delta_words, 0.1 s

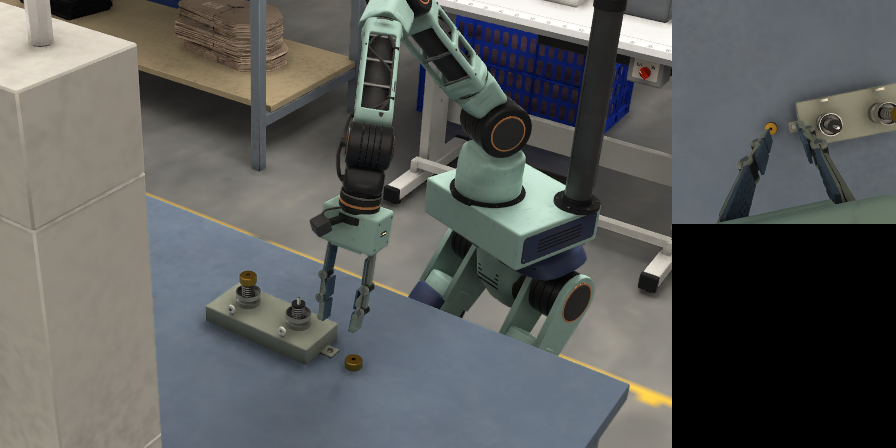R 41 976 1403, -12 98 -14, -86 -3 50, 44. Base. Camera 1068, 2 50 86, 100 -3 0

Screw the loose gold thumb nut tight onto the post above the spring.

R right 14 down 26 near 12 tipaway 5 ccw 5 tipright 3
